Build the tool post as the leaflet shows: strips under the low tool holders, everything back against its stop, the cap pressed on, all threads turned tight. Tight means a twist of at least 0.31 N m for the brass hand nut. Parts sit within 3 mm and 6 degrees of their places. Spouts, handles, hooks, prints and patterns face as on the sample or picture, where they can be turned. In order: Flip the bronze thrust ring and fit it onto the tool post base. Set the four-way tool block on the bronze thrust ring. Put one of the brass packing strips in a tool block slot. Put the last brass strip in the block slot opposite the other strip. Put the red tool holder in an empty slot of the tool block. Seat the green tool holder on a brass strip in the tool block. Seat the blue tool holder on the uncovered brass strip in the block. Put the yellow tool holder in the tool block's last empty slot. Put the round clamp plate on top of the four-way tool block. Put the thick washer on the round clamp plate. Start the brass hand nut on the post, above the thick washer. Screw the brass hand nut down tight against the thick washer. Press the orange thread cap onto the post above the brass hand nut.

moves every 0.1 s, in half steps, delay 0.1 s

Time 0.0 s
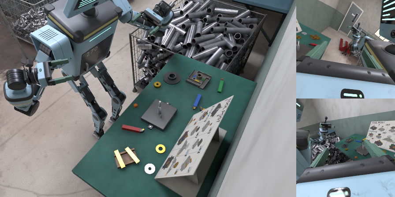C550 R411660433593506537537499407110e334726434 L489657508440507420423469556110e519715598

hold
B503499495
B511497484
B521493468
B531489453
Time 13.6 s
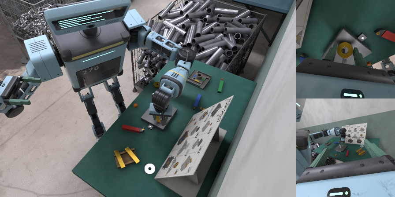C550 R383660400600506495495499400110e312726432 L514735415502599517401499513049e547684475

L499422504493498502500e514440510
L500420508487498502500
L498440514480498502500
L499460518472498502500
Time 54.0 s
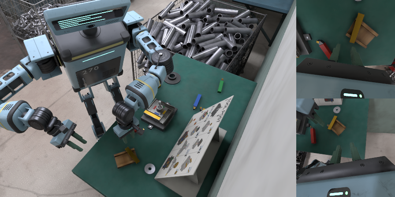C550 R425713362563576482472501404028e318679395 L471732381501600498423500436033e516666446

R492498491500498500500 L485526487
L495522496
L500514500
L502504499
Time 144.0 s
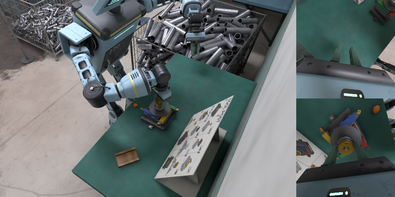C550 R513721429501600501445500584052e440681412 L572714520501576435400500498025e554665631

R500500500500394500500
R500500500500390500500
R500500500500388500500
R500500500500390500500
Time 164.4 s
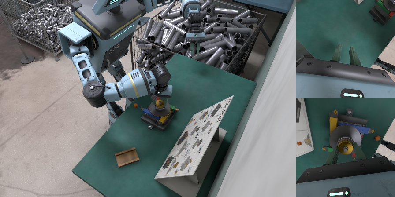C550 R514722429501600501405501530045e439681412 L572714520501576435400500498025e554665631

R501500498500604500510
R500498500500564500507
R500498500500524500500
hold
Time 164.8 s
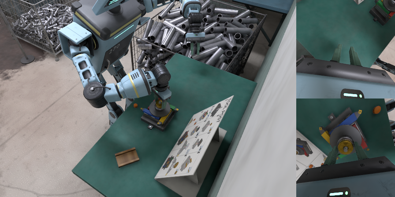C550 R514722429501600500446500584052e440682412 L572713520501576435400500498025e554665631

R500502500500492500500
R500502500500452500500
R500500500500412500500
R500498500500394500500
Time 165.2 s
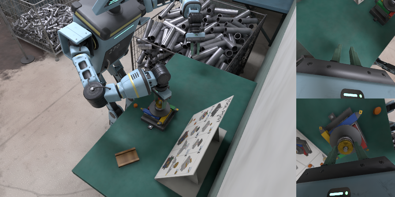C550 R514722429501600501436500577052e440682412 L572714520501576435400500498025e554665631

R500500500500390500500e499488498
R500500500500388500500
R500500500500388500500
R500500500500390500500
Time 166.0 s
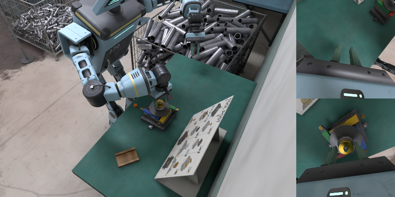C550 R514722429501600501429501430052e440680411 L572714520501576435400500498025e554665631

R499500502500388500500
R500500500500388500500
R500500500500390500500
R500500500502390501500
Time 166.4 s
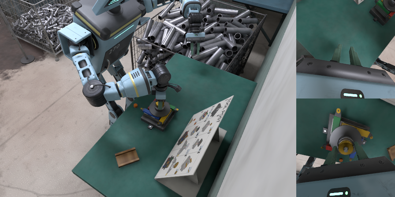C550 R514722429501600500504500400052e440679411 L572714520501576435400500498025e554665631

R500500500502390501500
R500500500500390500500
R498500499501388498500
R498500499500388500500
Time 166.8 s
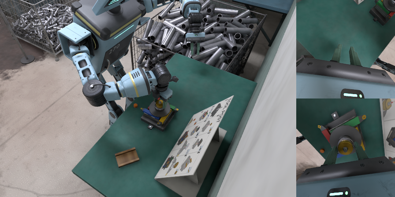C550 R514722429500600501569500428052e440678411 L572714520501576435400500498025e554665631

R500500500500390500500e501488498
R502500501500390500500
R500500500500390500500
R500500500500390500500
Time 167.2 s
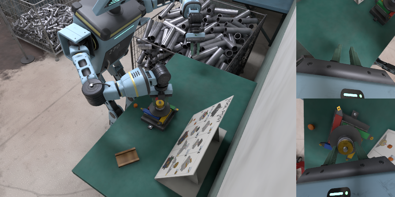C550 R514722429501600501599499513052e439677411 L572714520501576435400500498025e554665631

R500500500500390500500
R500500500502390501500
R500500500502388501500
R500500500500388500500
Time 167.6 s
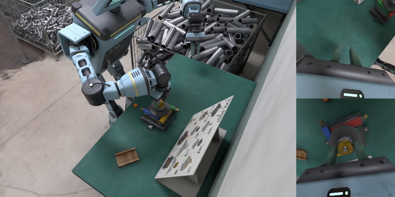C550 R514722429501600501557499582052e439677411 L572713520501576435400500498025e554665631

R500500500500398500500
R500500500500436500500
hold
R500500500500496500500
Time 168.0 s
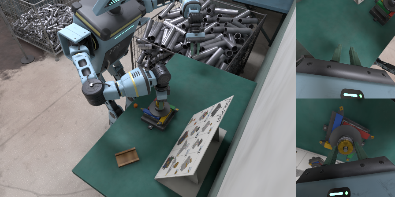C550 R514722429500600501491499600052e439677411 L572714520501576435400500498025e554665631

hold
hold
R500500500500500500460
R500500500500500500460
R500500500500500500460
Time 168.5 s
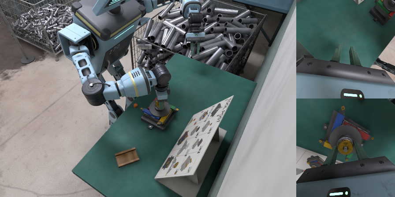C550 R514722429500600501489499599051e439677411 L572714520501576435400500498025e554665631

R500500500500502500490
R500500500500508500490
R500500500500546500490
R500500500500588500500
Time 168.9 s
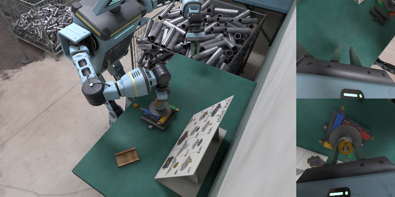C550 R514722429500600501492499600045e439677411 L572714520501576435400500498025e554665631

R500500500500606500500e498496499
R500500500500610500500
R500500500500612500500
R500500500500610500500
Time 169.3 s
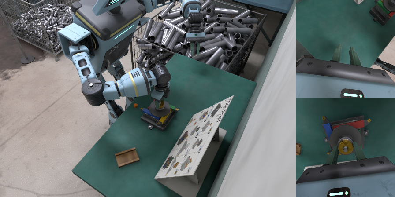C550 R514722429501600501560499580045e439676411 L572713520501576435400500498025e554665631

R500500500499610502500
R500500500499610502500
R500500500499610502500
R501500502499612502500
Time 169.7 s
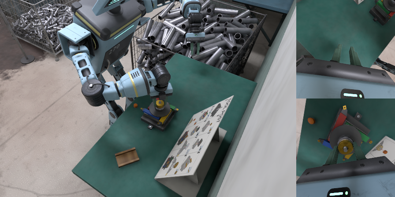C550 R514722429501600501600499509045e439678411 L572714520501576435400500498025e554665631

R502500501499612502500
R502500501499610502500e504494501
R502500501501610502500
R502500501501612502500
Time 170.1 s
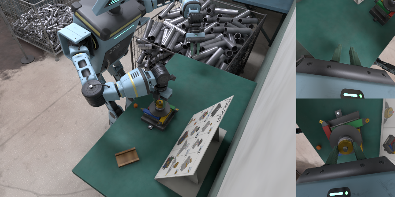C550 R513722429501600501574499432045e439678411 L572713520501576435400500498025e554665631

R502500501501612502500
R502500501502610501500
R502500501502610501500
R502500501502610501500
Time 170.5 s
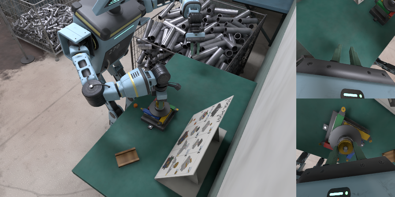C550 R513722429501600500499500400045e439679411 L572713520501576435400500498025e554665631

R502500501502612501500
R502500501502612501500
R502500501500610500500
R502500501500610500500
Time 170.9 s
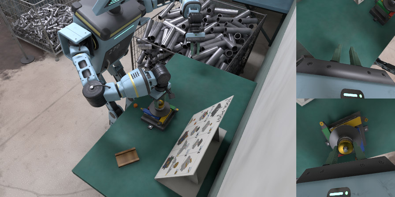C550 R513722429500600500425501433045e439680411 L572713520501576435400500498025e554665631

R502500499500610500500e500498500
R502500499500612500500
R502500499500612500500
R500500500500610500500
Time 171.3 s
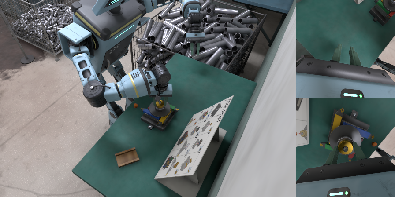C550 R514722429500600501401500510045e440680411 L572713520501576435400500498025e554665631

R500500500500610500500
R500500500500604500510
R500500500500564500507
R500500500500522500500
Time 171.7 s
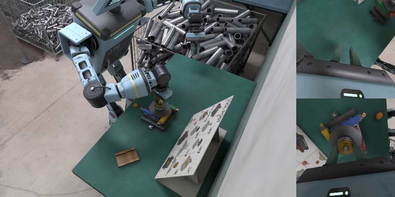C550 R514722429501600501439500579050e440682412 L572714520501576435400500498025e554665631

hold
R500500500500492500500
R500500500500454500500
R500500500500414500500
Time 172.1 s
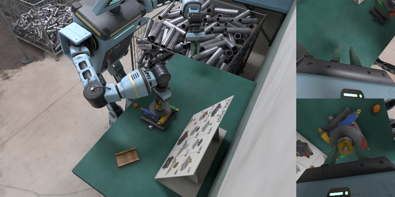C550 R514722429501600501445500584052e440682412 L572714520501576435400500498025e554665631

R500500500500394500500
R500500500500390500500
R500500500500390500500
R500500500500390500500e498490499
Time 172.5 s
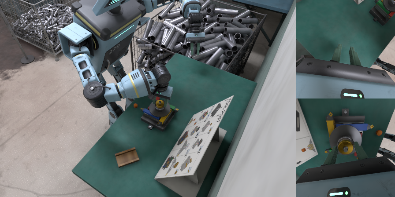C550 R514722429500600501404500526052e440681412 L572714520501576435400500498025e554665631

R500500500500390500500
R501498498501390498500
R500502500500390500500
R500500500500390500500
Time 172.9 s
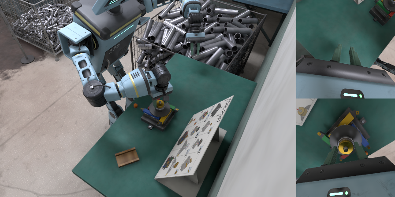C550 R514722429501600501415501447052e439680411 L572714520501576435400500498025e554665631

R500500500500390500500
R500500500500392500500
R500500500500390500500
R500500500500390500500
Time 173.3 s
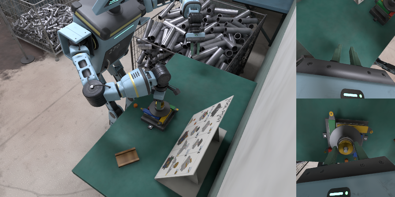C550 R514722429500600500481501402052e439679411 L572714520501576435400500498025e554665631

R500500500502390501500
R500500500502390501500
R500500500500390500500
R500500500501390498500
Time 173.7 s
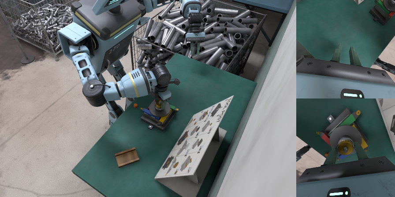C550 R514722429500600501560501420052e439679411 L572714520501576435400500498025e554665631

R500500500501390498500
R500500500500392500500
R500500500500392500500e501490498
R500500500500390500500
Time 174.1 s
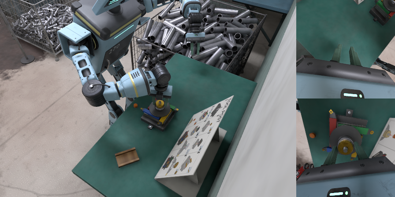C550 R514722429501600501599499489052e439678411 L572713520501576435400500498025e554665631

R500500500500390500500
R500498500500390500500
R500500500500390500500
R500500500500390500500
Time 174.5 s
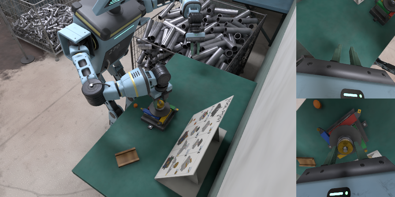C550 R514722429501600501575499566052e439677411 L572713520501576435400500498025e554665631

R500500500500390500500
R500500500500398500500
R500500500500436500500
hold
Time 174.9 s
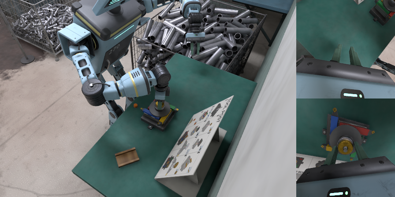C550 R514722429501600501504499600052e439677411 L572714520501576435400500498025e554665631

R500500500500496500500
hold
hold
R500500500500502500460
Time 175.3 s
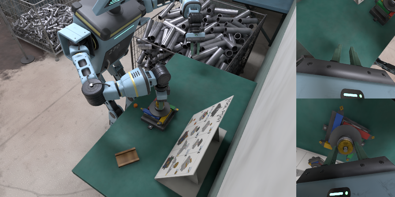C550 R514722429501600501494499600052e439677411 L572714520501576435400500498025e554665631

R500500500500502500460
R500500500500500500460
R500500500500500500490
R500500500500508500490
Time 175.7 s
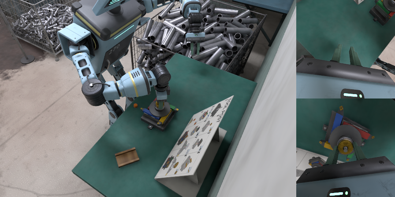C550 R514722429501600501494499600045e439677411 L572714520501576435400500498025e554665631

R500500500500546500490
R500500500500586500500
R500500500500606500500e500496500
R500500500500610500500
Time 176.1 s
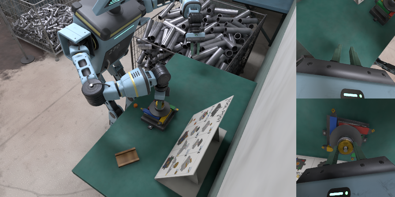C550 R514722429501600501528499596045e439677411 L572714520501576435400500498025e554665631

R500500500500610500500
R499500502500610500500
R499500502500610500500
R499500502500608500500
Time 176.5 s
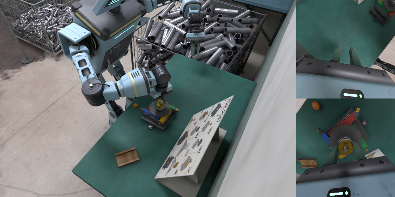C550 R514722429501600501589499545045e439677411 L572714520501576435400500498025e554665631

R501500502500608500500
R501500502500610500500
R501500502500610500500e502496501
R501500502500610500500
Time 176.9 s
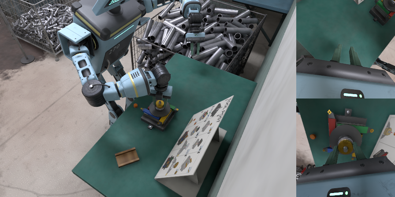C550 R513722429501600500594499465045e439678411 L572714520501576435400500498025e554665631

R502500501500610500500
R502500501500610500500
R502500501500610500500
R502500501500612500500
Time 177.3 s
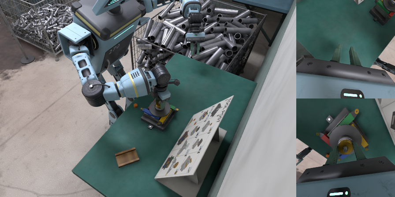C550 R513723429501600500538500408045e439678411 L572713520501576435400500498025e554665631

R500500500500482500500
hold
hold
hold
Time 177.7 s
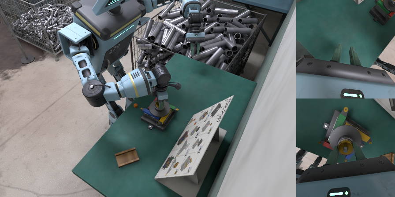C550 R514723429501600501522501402044e439679411 L572714520501576435400500498025e554665631

hold
R498500499500508500500
R498500499500518500500
R498500499500518500500
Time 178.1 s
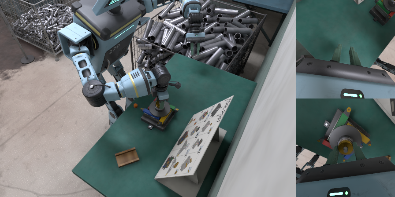C550 R514723429501600501525500403044e439679411 L572714520501576435400500498025e554665631

hold
hold
R498500499500506500510
R498500499500506500508
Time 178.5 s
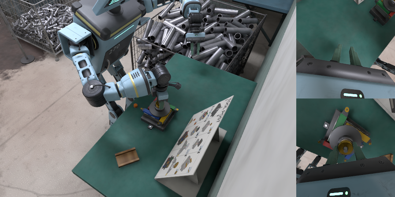C550 R514723429501600501519501402044e439679411 L572714520501576435400500498025e554665631

hold
hold
hold
hold
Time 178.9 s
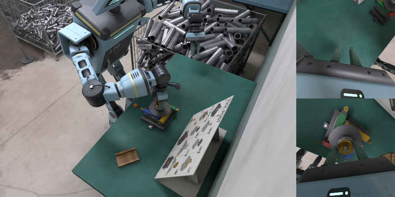C550 R513723429501600501517501401052e439679411 L572714520501576435400500498025e554665631

R500490500 L492502493500502500509
R500478500 L482504484
R498462493499500496500 L465506471498504499500
R494456486500502492500 L448510459498506499500
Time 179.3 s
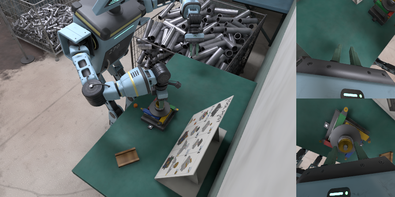C550 R513719429501600501517500401052e439678411 L570714518501576435400500499025e555665630

R487466473503502484500 L431512445498508499500
R481482459505502478500 L419514436498510501500e527490439
R475490446504504472500 L415516430498510501500e528484429
R471490439506506466500 L415516430498510499500
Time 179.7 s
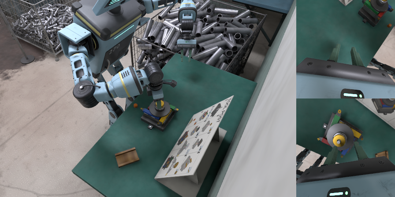C550 R510713422514599502515500401052e431677408 L554717506496575434400500505034e560664620

R468490434507506464500 L414516432498512499500
R468492434505506464500 L414518434498512501500
R470488434505506462500 L416514433498510501500e515506404
R470488434505504464500 L416516433498510501500e508508398
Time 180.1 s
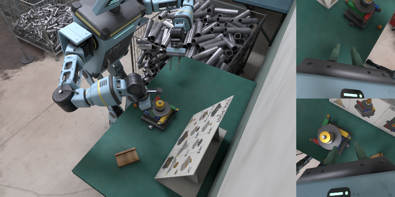C550 R503710407541591504510500401052e409679405 L535721491490574433401500514034e565663601

R471490439504504468500 L416516433498510499500e504516403
R475490446503504470500 L418516433498510499500e497522401
R481502459503504478500 L416516433498510501500e489524398
R487514473500502485500 L416518433498510501500e484526401
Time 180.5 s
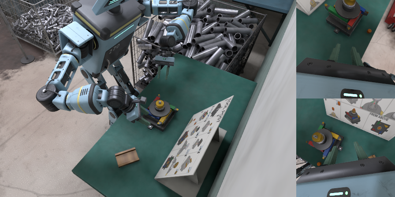C550 R497708395561579505507500400052e391680407 L517724476485573433402500521034e565666579

R494520486500502492500 L416516433496512501500e475526403
R497522495 L418516433496512499500e468526405
R500512500 L418514433498510499500e462524407
L418516433498510501500e456524411
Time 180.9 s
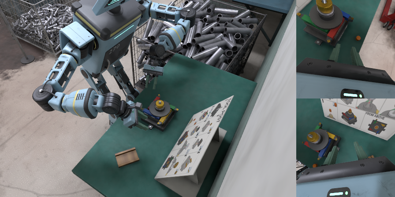C550 R496712392565576504506500400052e386681408 L498728461480571433404500529034e560672557

L419514436498510501500e454520419
L428516442498508501500e453520429
R500500500 L444520456498506501500e461520448
L463524470498504499500
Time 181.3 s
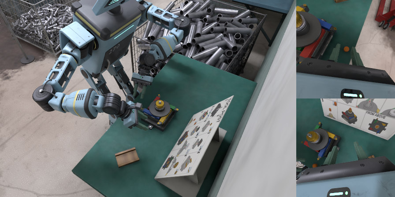C550 R496712392565576504506500400052e386681408 L481731448474570434407499536034e550676539

L481526486
L495522496
L502514501
L502504501
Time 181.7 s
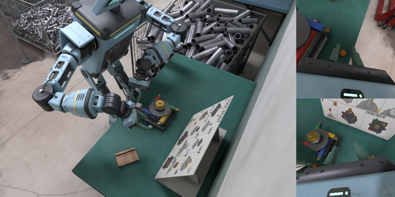C550 R496713392565576504506500400052e386681408 L477736445474570434407500537034e546681534

L500500500500502500500
hold
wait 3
L502498501
hold
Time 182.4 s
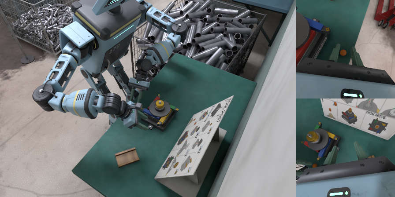C550 R496713392565576504506500400052e386681408 L478737445473570434407500537034e546681535

hold
hold
L499510502
L501520502
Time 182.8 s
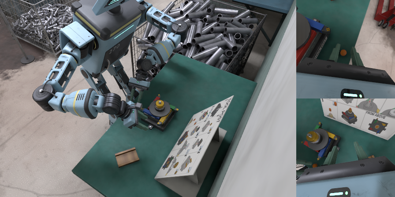C550 R496713392565576504506500400052e386681408 L478736445473570434407500537034e546681535

L502530501500498500500
L502538501
L500534500
L500524500e498512499
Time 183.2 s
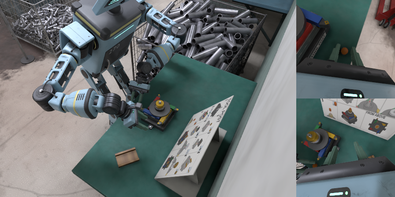C550 R496713392565576504506500400052e386681408 L478744445474570434407500537034e545686535

L500512500
hold
hold
L500500500500500500466
